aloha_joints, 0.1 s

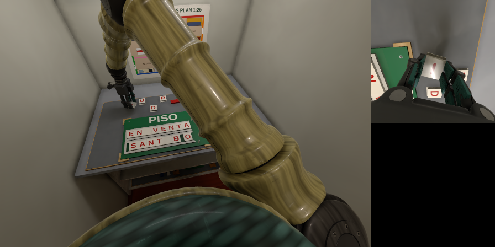R joints 125 -14 6 76 3 -48 136, 878 -12 83, 1 -1 -100, 84 -54 1, 44. Torso joints 631. Head -25 48. Camera 122 -33 648, 61 -28 -74, -42 -91 0
[2.182, -0.239, 0.108, 1.326, 0.050, -0.831, 2.370, 0.39, 0.631, -0.436, 0.839]

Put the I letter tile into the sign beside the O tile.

[2.260, -0.151, 0.159, 1.520, -0.050, -0.733, 2.135, 0.35, 0.631, -0.435, 0.838]
